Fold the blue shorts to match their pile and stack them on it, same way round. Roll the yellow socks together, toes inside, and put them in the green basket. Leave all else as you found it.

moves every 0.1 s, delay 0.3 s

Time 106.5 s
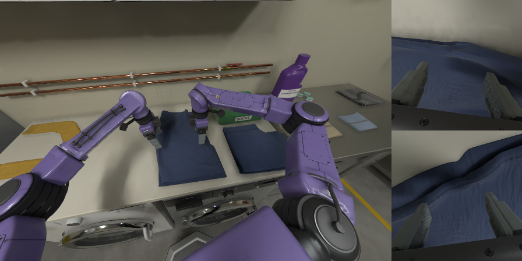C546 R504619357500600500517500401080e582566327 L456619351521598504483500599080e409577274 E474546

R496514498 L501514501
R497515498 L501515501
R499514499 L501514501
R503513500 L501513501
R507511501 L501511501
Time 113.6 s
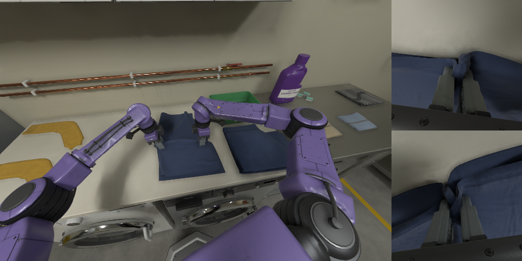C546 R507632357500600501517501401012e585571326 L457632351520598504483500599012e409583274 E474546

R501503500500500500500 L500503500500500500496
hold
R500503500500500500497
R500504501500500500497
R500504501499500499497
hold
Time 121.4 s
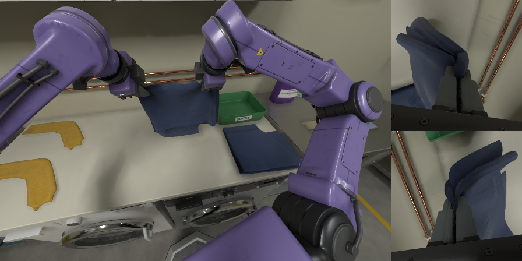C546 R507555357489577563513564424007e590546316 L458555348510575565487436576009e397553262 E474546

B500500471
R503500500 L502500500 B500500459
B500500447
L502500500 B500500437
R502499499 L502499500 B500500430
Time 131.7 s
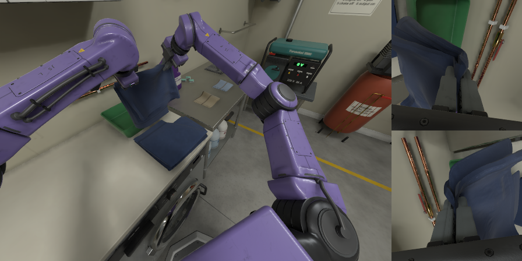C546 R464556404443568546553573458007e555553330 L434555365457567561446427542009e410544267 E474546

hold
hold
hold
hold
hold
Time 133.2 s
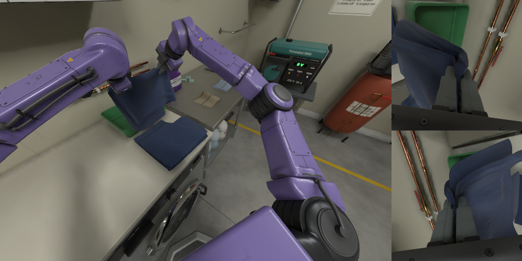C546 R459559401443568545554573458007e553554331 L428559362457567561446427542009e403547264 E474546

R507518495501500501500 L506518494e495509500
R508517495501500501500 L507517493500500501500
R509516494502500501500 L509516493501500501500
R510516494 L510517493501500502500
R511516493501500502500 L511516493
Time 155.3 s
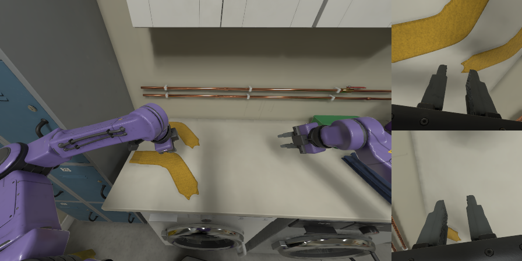C540 R589595346483575564519567428030e631576237 L476596341510589545477458588030e391569300 E511540

R494500501501497498515 L497501505500503502525
R488501503502494496500 L494501511501506504500
R478502506504490493500 L489502519502511507500
R472503508504487491500 L486503524503514510500
R468503509505485489500 L484504528503516511500
R467503509505485489500 L483504528503517512500
R467503509506485489500 L483503529503517511500
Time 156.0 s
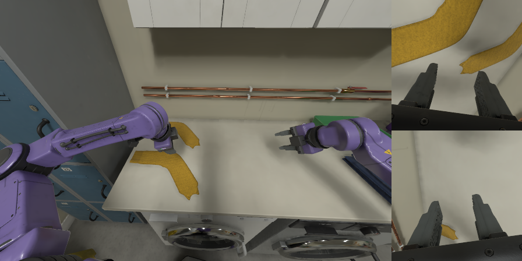C540 R584596347482574565528567432045e630576240 L474597345509589546488455589055e390570300 E511540

R467503508506485489500 L483503528503517512500e499510500
R467503508506484489500 L484503529503517511500
R467503509505484489500 L484503529503517512500
R467503509505484489500 L484503529503517511500
R467503509506485489500 L484502528504517511500
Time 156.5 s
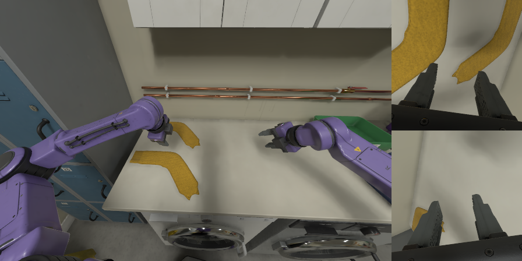C540 R570597352479572566554565447045e627576248 L467598358505588547519452586055e390574300 E511540

R467504508506485489500 L484503528504517511500
R467503508506485489500 L484503528504517512500
R467503509505484489500 L484503529503517512500
R467503509505484489500e486500522 L484503529503517512500e503508502
R466505510505484489500 L484504529503517511500
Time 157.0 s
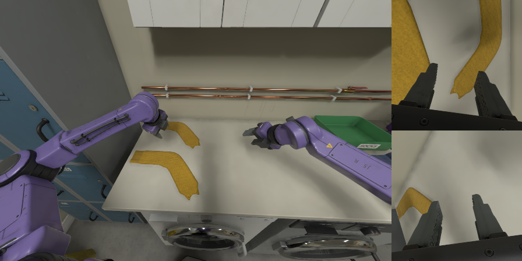C540 R555598356475570567575557468045e623575258 L460600371503586551549454574055e390576300 E511540

R465506512506485489500 L485506529504517511500
R463508514506485489500 L486508530504517511500
R463509517506485489500 L487509531503517512500
R463510518505484489500 L487510532503517512500
R462511518505484489500 L487510531503518512500
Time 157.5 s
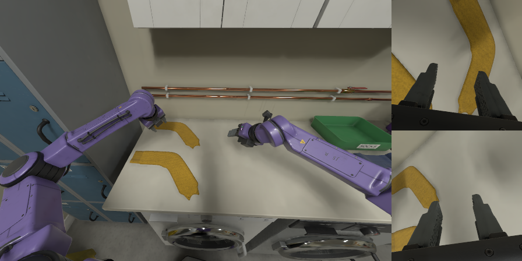C540 R540601360471570566589544492045e615575269 L453602384502584554574462556055e391579301 E511540

R462510517506484489500 L487510531504518511500e507507506
R462511517506485489500 L487509531504517511500e508508506
R462510517506485490500 L487510531504517511500e509507507
R462510518505485490500 L488510531503517511500e510505507
R462511518506485489500 L487511531503517512500e511506507
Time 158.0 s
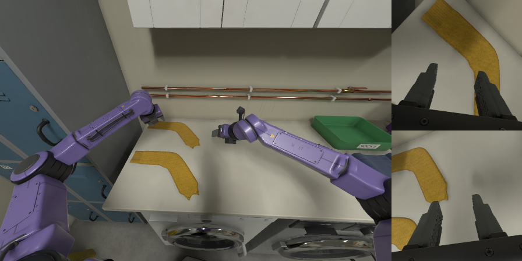C540 R523605368468570564595527518045e603574280 L447606398502582557592476532055e394582304 E511540

R462510518506484489500 L487509531503517512500
R462510517506484489500 L487509531504517512500
R464512518505485490500 L488512531504516511500
R468522520504490493500 L489521530503511507500
R474531522 L490530527
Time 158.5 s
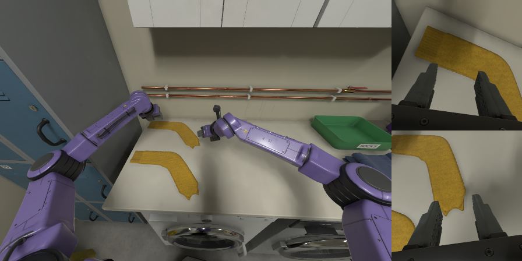C540 R508610376465570562591511539045e591574287 L442611410503580559599490509055e399584307 E511540

R481533520 L492532522
R486526515 L495526517
R493516508 L497515510e510507504
L499505503500500500500
hold
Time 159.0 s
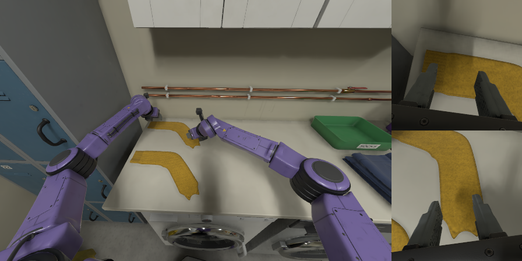C540 R493621385463571560585500552045e572579293 L437622424504579561600500493055e407586311 E511540

R500499500
L500500500
hold
R500500500
hold
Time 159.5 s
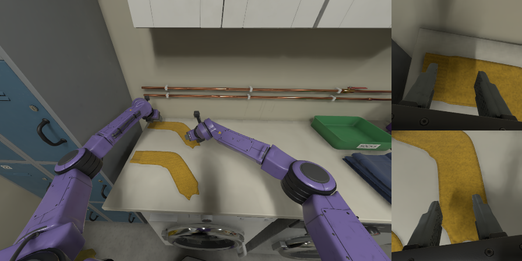C540 R492624387463571560586500552045e571581293 L436624426504579561600500493055e409587312 E511540

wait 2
R501502500 L498502501
R501505501 L497504501
R502508501 L496508502
R502511501 L496510502
R503512501 L495511503
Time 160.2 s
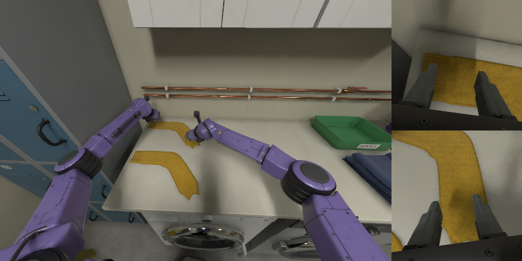C540 R492624387463571560586500552045e571581293 L435625426504579561600500493055e409588312 E511540

R503513502 L495511502
R503512501 L496512502
R502512501 L497513501
R501510500 L498511501
R501509500 L499508500
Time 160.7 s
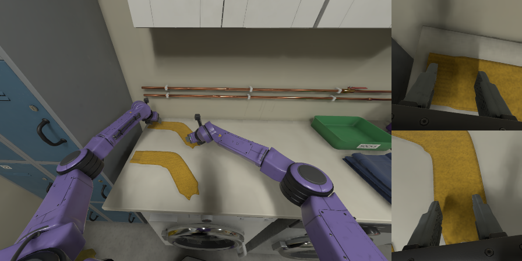C540 R493630388463571560586500552045e570584293 L433630427504579561600500493055e409589312 E511540

L500504500
hold
hold
hold
R500503500499500500497 L500501500500500500497
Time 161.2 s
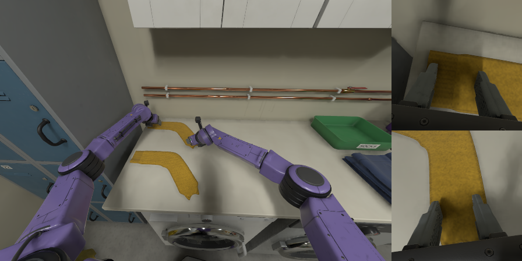C540 R494632388463570561586500552045e570585293 L433633427504579561600500493055e409590312 E511540

hold
R500503501499500500497 L500502501500500500497
hold
R500503501499500500497 L500502501500500500497
hold
R500503500499500499497 L499502501500500500497
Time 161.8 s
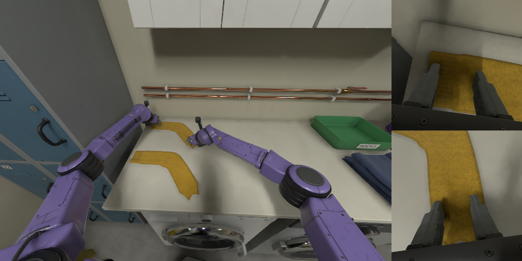C540 R494632388463570561586500552039e570585293 L433633427504579562600500493049e409590312 E511540

hold
R500503500500500500497 L499502501500500500497
hold
R500503501500500500497 L500502501500500501497
hold
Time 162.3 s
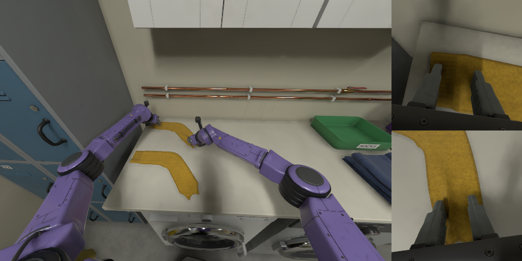C540 R494632388463571560586500552031e570585293 L433633427504578562600500493041e409590312 E511540

R500503501499500499497 L500502501499500500497
hold
R500503501499500500497 L500502501499500500497
hold
R500503501499500500497 L500502501500500500497
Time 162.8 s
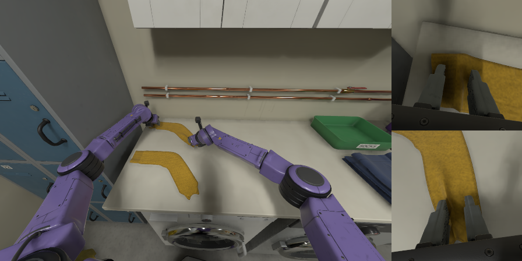C540 R494632388463571561585500552025e570585293 L433633427504578562600500493035e409590312 E511540

hold
R500503500499500500497 L499502501500500500497
hold
R500503501500500500497 L499502501500500500497
hold
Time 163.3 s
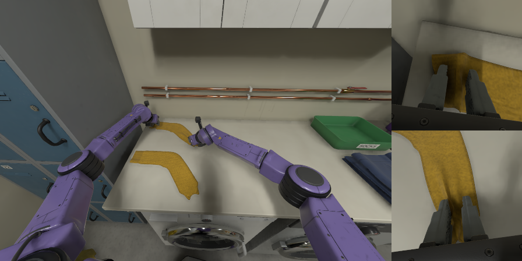C540 R494632388463571560585500552016e570585294 L433633427504578562600500493026e409590312 E511540

R500503501500500499497 L499502501500500500497
hold
R500503500499501500497 L500502501499500500497
hold
R500503500499500500497 L500502501500500500497
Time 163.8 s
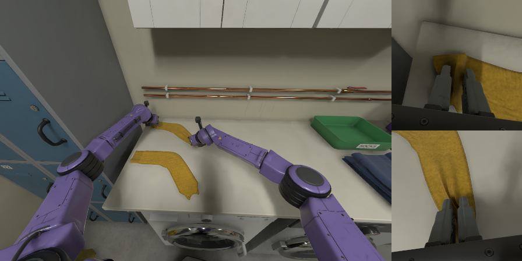C540 R494632388463570561585500552011e570585293 L433633427504578562600500493020e409590312 E511540

hold
L499502501500500501497
hold
L499502501499500500497
R500503501499500500508
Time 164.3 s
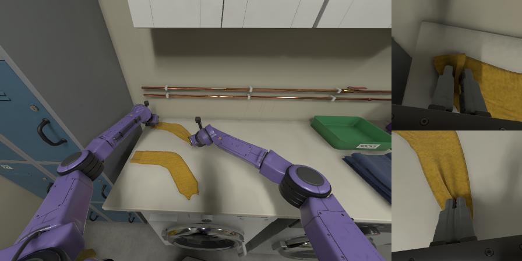C540 R494632388463570561585500552003e571585293 L433633427505578562600500493012e409590312 E511540

L499502501500500500497
hold
hold
hold
hold
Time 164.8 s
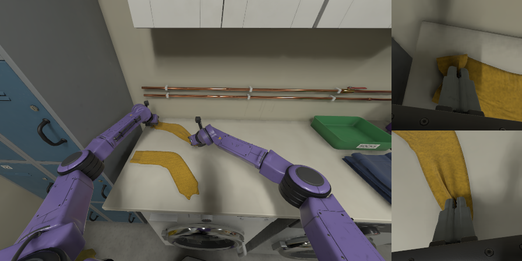C540 R494632388463571560585500552004e570585293 L433633427504578562600500493004e409590312 E511540

L499502501499500500508
hold
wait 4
R500503501500500499506 L500502501500500500506
hold
hold
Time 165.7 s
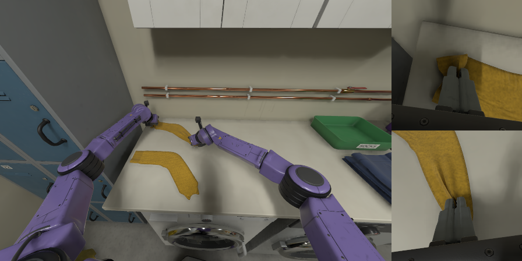C540 R494632388463571560585500552004e570585293 L433633427504579562600500493004e409590312 E511540

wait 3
R500497500499501500500 L501496500
R500491499 L503490499e499500500
R500481498 L506481497500499500500
R500473495 L508474494
R500469491 L508470490500499501500
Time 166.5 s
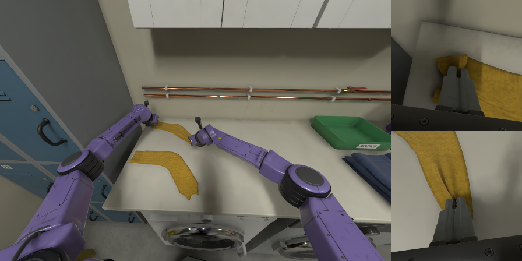C540 R494632388463571561586500552004e570585293 L433632427505579562600500493004e409590312 E511540

R500470487 L507470487
R500472485 L505472484
R500473483 L503474482e486494494
R499474481 L503475481
R500476479 L503476479
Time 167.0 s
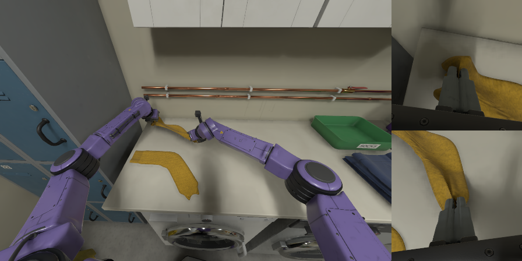C540 R493621385464571560586500551004e573579293 L436622424503579562600501494004e406586311 E511540

R500482475 L502481476
R500487472e518494494 L501487472
R499491469 L500492469
R498492469 L500492468e479499483
R499492469 L501493468e481499484
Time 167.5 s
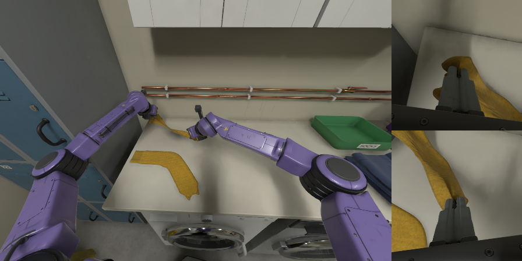C540 R493610375464571560586500551004e581571291 L437610414503579562600501494004e397583306 E511540

R499493468 L500493468e481499482
R500495468 L501495468e481497481
R500497468 L501497468e482497481
R501501467 L501501468e483498481
R501502468 L501503468
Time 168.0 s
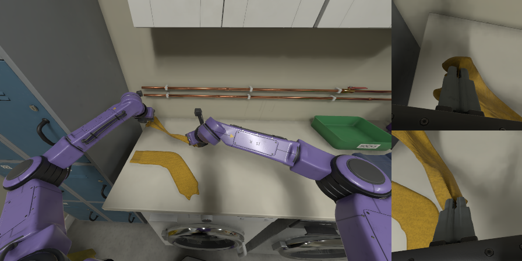C540 R493606361464571561586500551004e588568288 L437607399503578562600501494004e388582298 E511540

R501503468 L502504468
R501503468 L502504468
R501503467 L502504467
R502503468 L501504468
R501503473 L501503473
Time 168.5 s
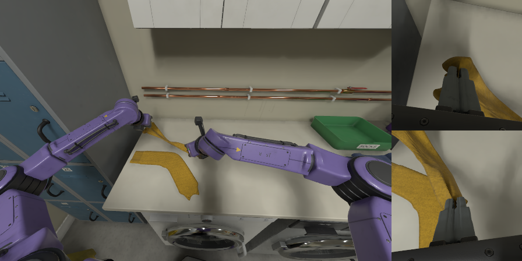C540 R493607348464571560586500551004e592567286 L438607387503579562600501494004e382582291 E511540

R501503480 L501502480
R500502489 L501501489
R500501495
hold
hold
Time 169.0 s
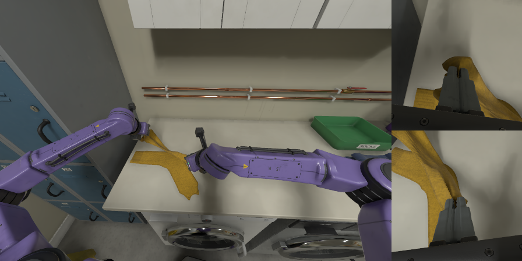C540 R494608334464571561586500551004e596566284 L438609373503579562600501494004e376579283 E511540

hold
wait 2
R501503501 L501503501
R502507502 L501507501
R503512503 L502512502500500499500
R504515504 L502515503
